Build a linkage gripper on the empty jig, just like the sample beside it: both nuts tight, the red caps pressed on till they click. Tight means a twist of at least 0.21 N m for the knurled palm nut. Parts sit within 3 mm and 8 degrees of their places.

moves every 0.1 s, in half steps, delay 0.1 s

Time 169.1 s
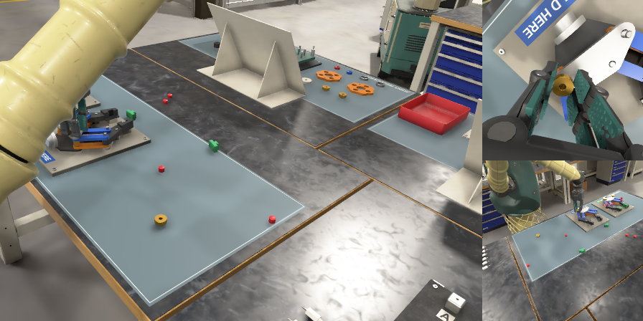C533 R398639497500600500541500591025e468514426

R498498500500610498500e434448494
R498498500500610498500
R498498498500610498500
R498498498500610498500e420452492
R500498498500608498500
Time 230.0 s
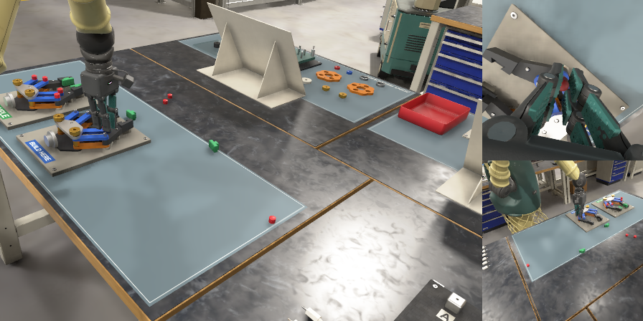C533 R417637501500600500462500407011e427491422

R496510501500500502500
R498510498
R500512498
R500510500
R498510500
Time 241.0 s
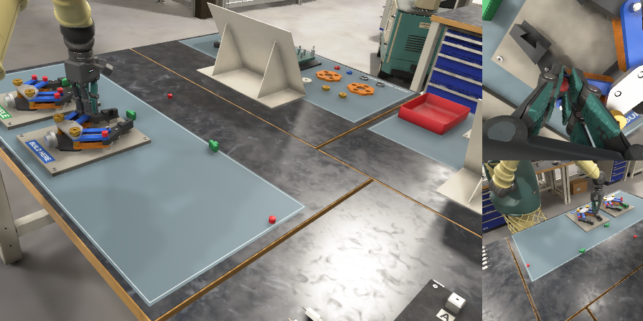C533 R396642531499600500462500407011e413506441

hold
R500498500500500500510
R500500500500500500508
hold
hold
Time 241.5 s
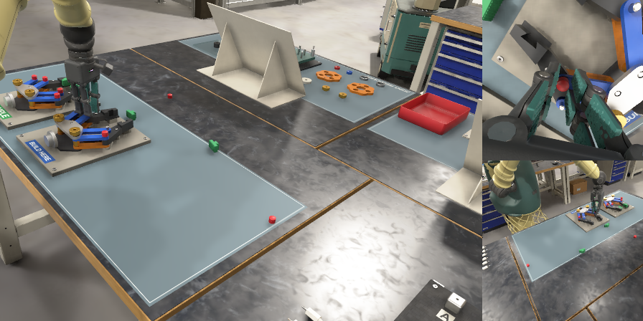C533 R396642531499600500462500407019e413506441

hold
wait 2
R502478498e506490489
R509458493500500500519e513478478
R533456477e525470468
R558468460e540466461
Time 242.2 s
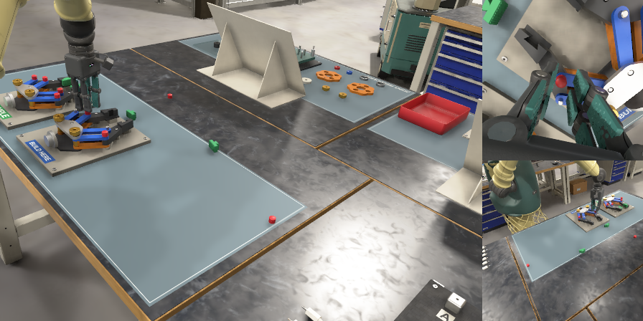C533 R399635528499600501462500407038e416502436

R580484445e554468457
R595494436e560470454
R598498432e563474453
R598498432e563476451
R598500432e561478452
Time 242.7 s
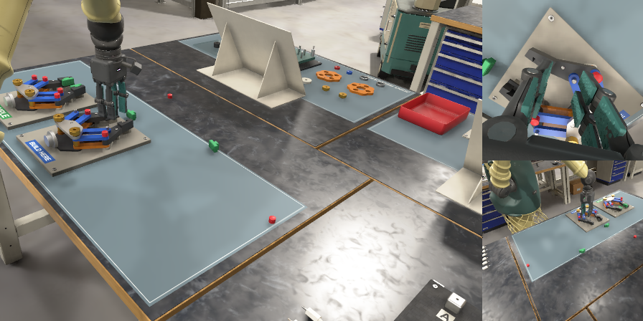C533 R424633511499600501463501407038e433494423

R598500432498500498500e561482450
R598498432e559484448
R598498432e558486446
R598498432e558488446
R598500432e556490446
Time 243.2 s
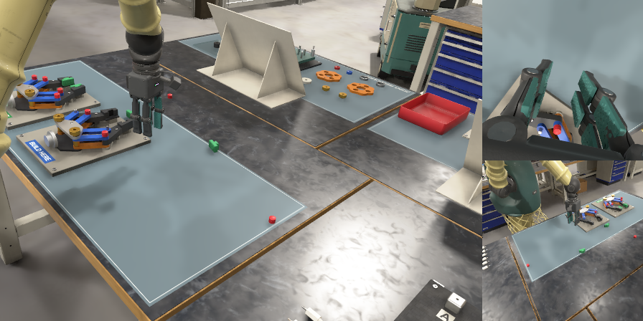C533 R452633492499600501463500407038e450489408

R598500432e554494445
R598500432e554496443
R598498432e553498441
R599498434e551500441
R599500434e549504442
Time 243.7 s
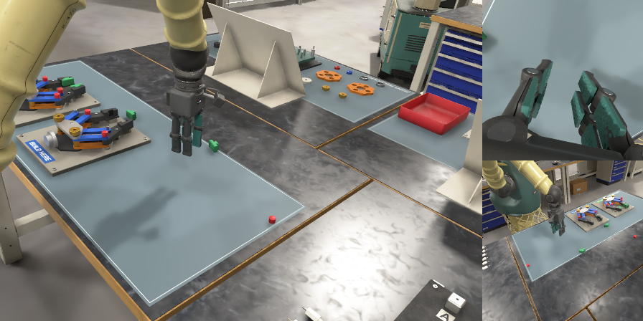C533 R479633473499600501463500407038e467489391

R598502432e547506442
R598506432e548510444
R599510434e546514446
R599516434e547518450
R597518434e545520452
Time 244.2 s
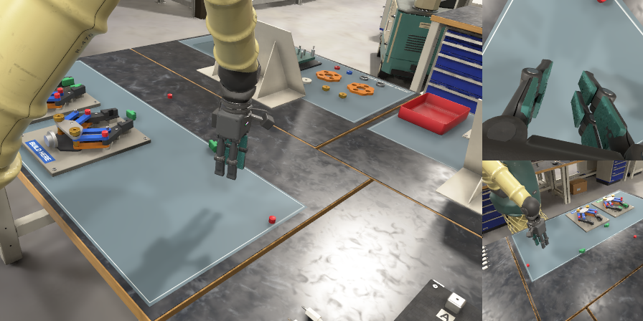C533 R506636455499600501463500407038e481492374

R595518436e543520455
R588516439e538522458
R568512455e527516467
R546508470e517512481
R522502486e505504495
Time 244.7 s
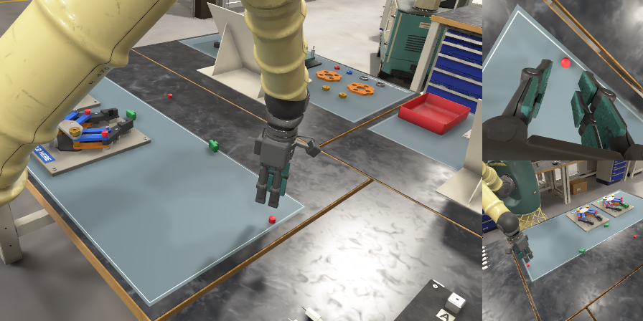C533 R527640441499600501463500407038e491498363

Re498498502
hold
hold
R500518502500500498492
R498540502
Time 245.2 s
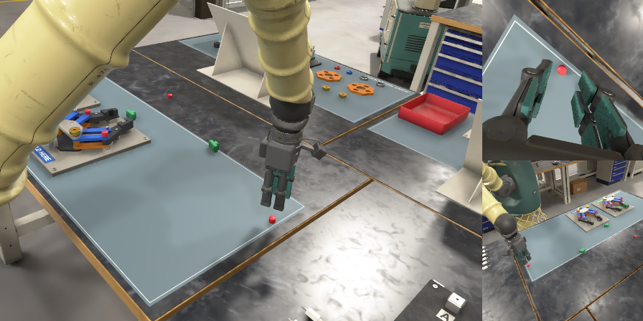C533 R528642440500600501463501407035e491498364

R498554502e521524527
R498554500e522528523
R500542498e515520520
R498524500e508512515
R498508502e503506508
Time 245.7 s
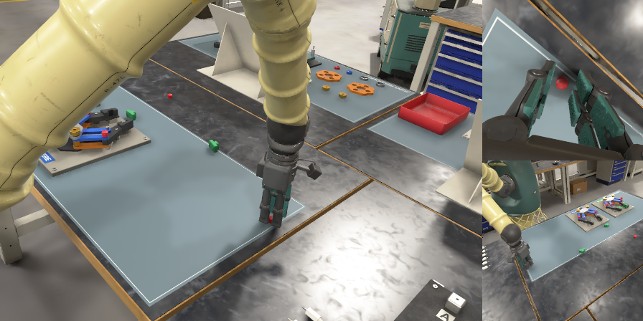C533 R528654440500600500462500407030e496504371

R498502500e500502502
Re500502500
hold
R498500498500500500470
hold
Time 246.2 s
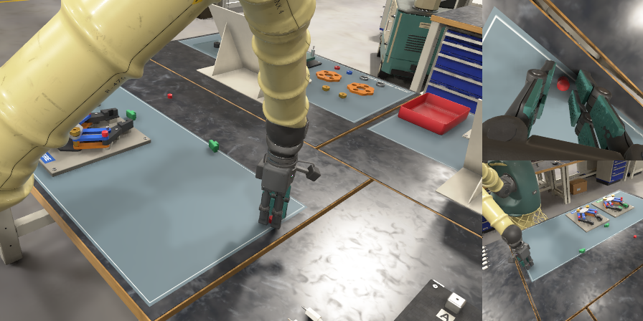C533 R528655440500600500463500407030e496504371

hold
hold
hold
hold
R500468500
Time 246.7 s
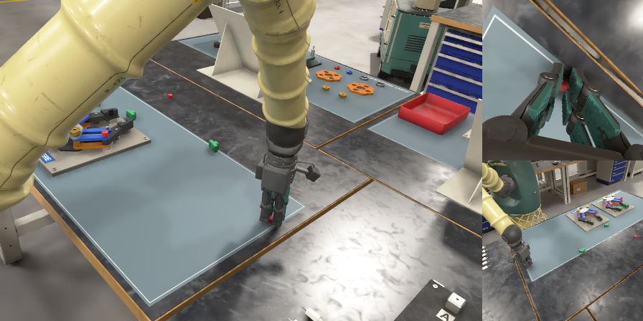C533 R528655440500600500463500407011e496504371

R498438502
R489418506
R474416514e467464471
R446432533498498500500e465468493
R421458551498496500500e459470525
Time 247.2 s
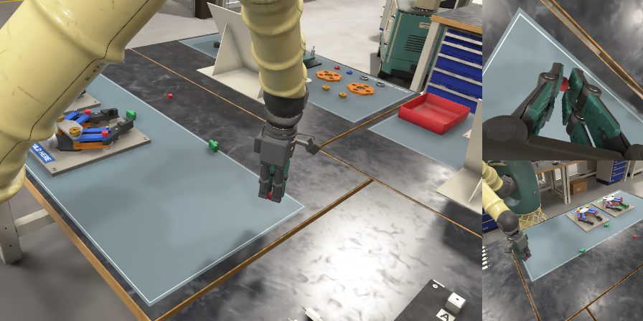C533 R522635444501600500463501407011e487494365

R403480564500494500500e457476547
R393492568500494502500e456482558
R391498568500494502500e457488561
R389502568500492502500e457490560
R389502568502492502500e455492562
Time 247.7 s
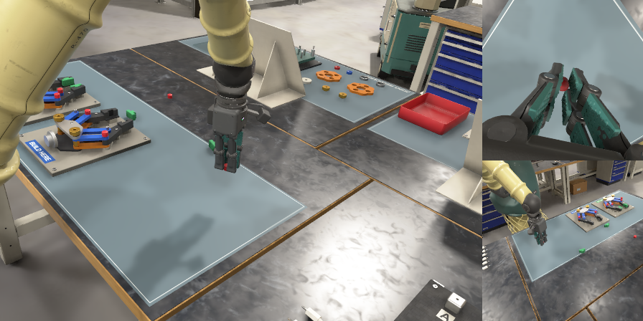C533 R493633462501600499469500405011e473489381

R389500568502494502500e453494560
R389500568500494502500e453498562
R390500570500494502500e451500562
R390500570502494502500e449502561
R390500570502494502500e447504559
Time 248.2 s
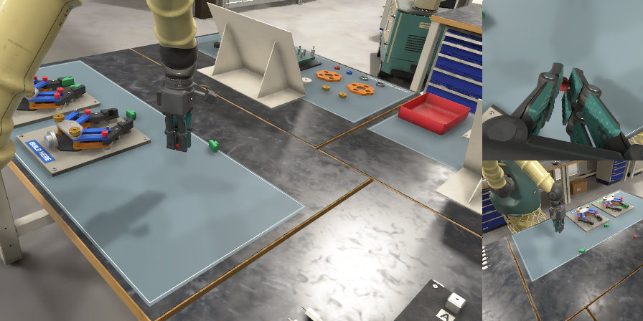C533 R463633481501600499475499403011e458488399

R390500570502494502500e447508559
R390502570502492502500e445510559
R392500570502492502500e444512557
R391500568500494502500e444516555
R393502568500496502500e442518554
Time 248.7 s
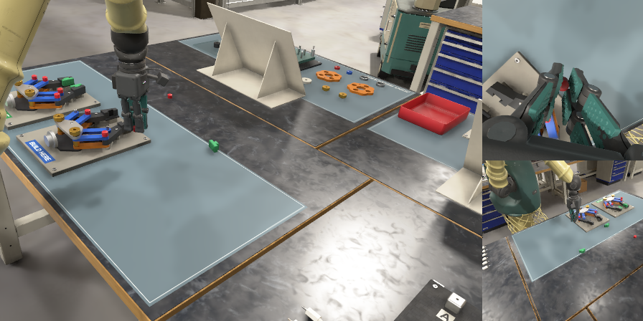C533 R433633500501600499481499402011e441491416

R401504564502496502500e445520551
R425512548e460520541
R456518527e476518530
R482516511e493512517
R495510505e499506508
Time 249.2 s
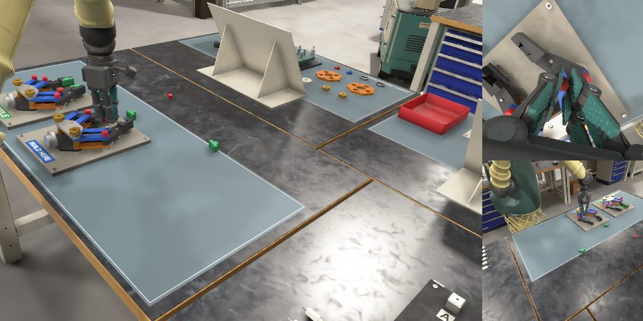C533 R415636510500600500483500402011e431495426

R500506500e501504504
R500504500e500502502
Re500502502
hold
hold
hold
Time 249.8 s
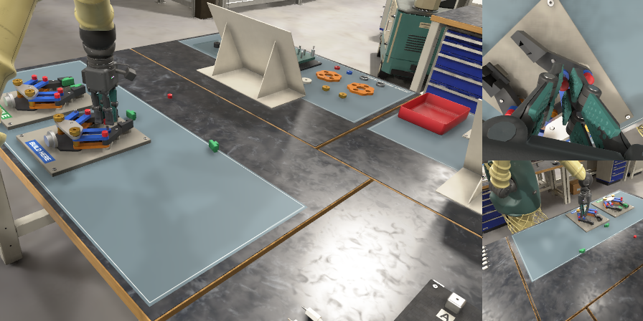C533 R415637511500600500483500402011e431496426

R500504500
R500510498
R500512498
R500512500
R500510500
R500510500
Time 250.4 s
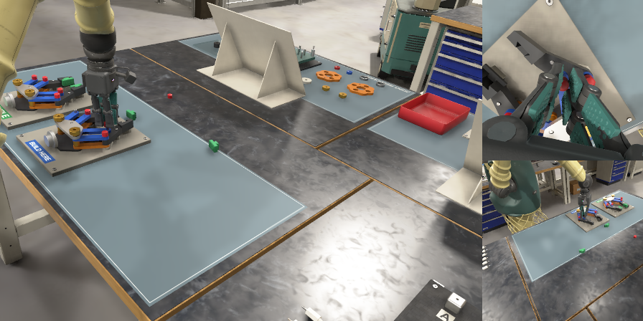C533 R415640510500600500483500402011e431497428

R500510500
R500512498
R500512498
R500516498
R500522500
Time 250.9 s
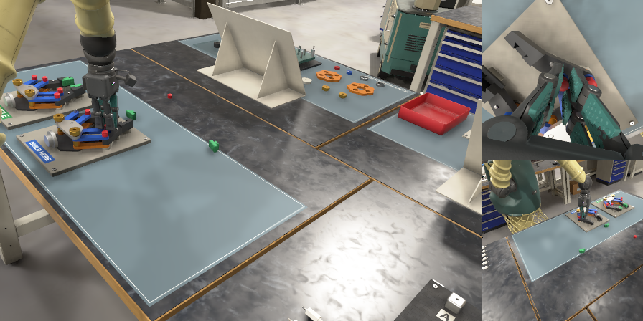C533 R415641510500600501483501402011e430497429

R500522498
R500522498500500502500
R500520498
R500514498
R500510498
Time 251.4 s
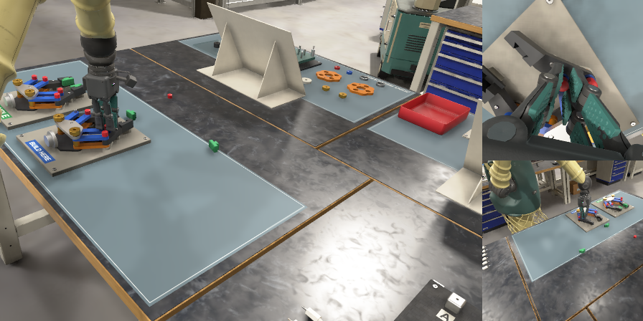C533 R415642510499600502483501402011e431498429

R500504498
R500500498e506500501
R500496498e506500499
Re502498498
hold
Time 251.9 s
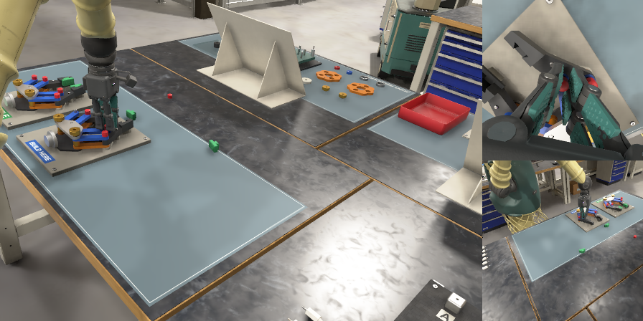C533 R415642510499600501483501402011e432498428

hold
R500496498500500500510
R500498498500500500508
hold
R498500500
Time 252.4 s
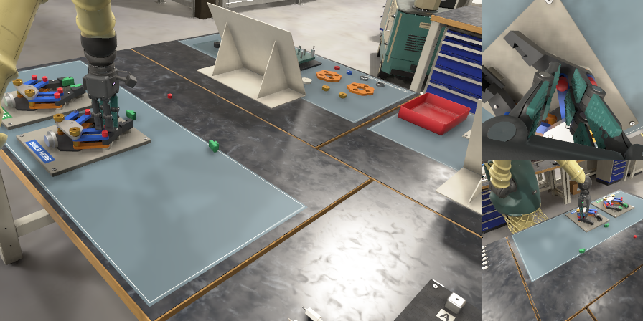C533 R415642510499600501483501402019e431497428

hold
hold
hold
hold
R505476503
R511456508500500500519
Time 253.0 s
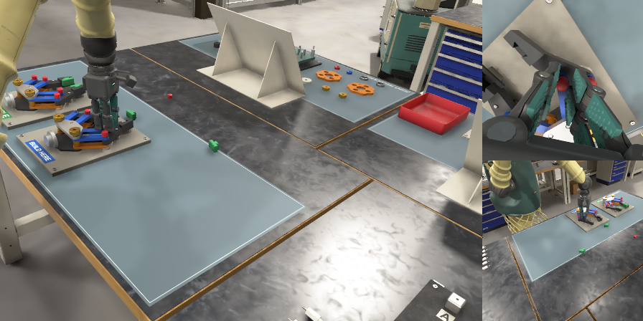C533 R416640511499600501483501402019e432497427

R533456527e525498490
R558470547498502498500e537516506
R582488568498506498500e544534523
R596498580500508500500
R600500581500508500500
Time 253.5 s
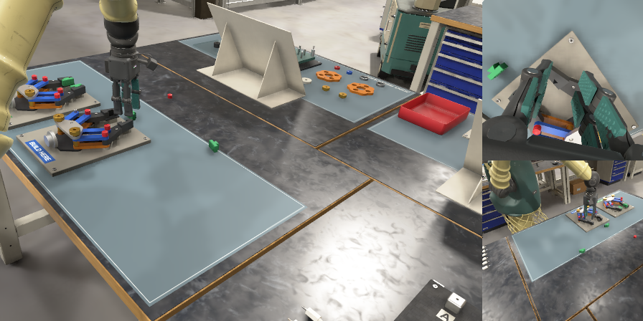C533 R430633523500600500480500402038e439499428

R600500581500508498500
R600502583502508498500e539562540
R598502584502508498500e541568540
R600502583502508498500
R598500584502508498500
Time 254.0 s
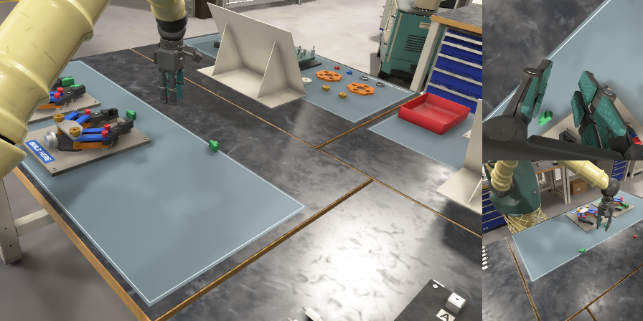C533 R461633548500600500472499404038e452520442

R594500582502508500500
R589502577502506500500
R572502559502504498500
R547502539
R519498519
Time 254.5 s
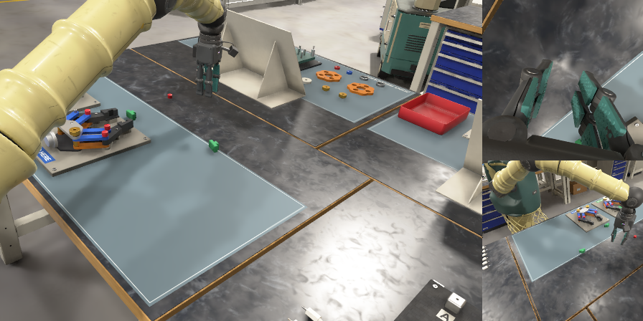C533 R482633564499600499467499406038e456540452

R503498506
hold
hold
hold
hold
B502500505
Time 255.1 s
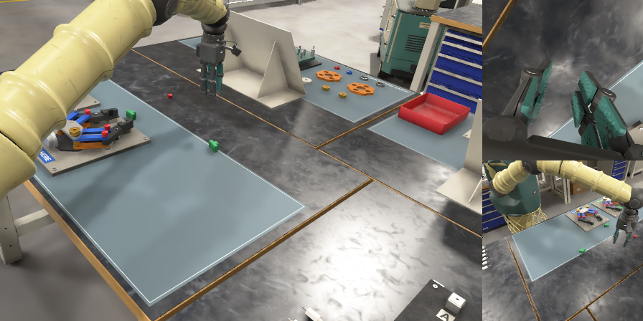C533 R484633566500600500467500406038e456543453

B509500519
R497502505 B516501535
R493504509 B520501544
R494502503 B521501543
B517500534
